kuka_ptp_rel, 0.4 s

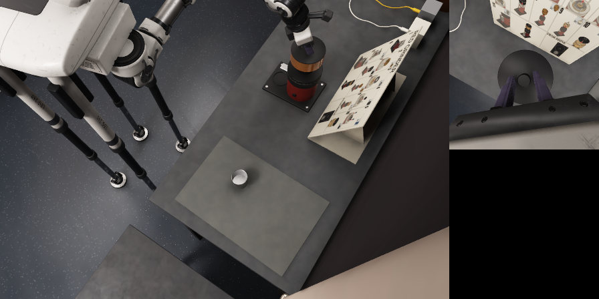R joints -79 102 74 100 -90 -90 -50, 737 261 279, 30 15 -94, 46 -89 0, 34. Torso joints 634. Base. Camera 834 -534 1324, -20 33 -92, 94 34 -8

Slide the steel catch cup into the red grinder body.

PTP_REL {A1 0.79, A2 2.03, A3 -2.44, A4 -1.54, A5 -2.21, A6 -2.24, A7 0.64}
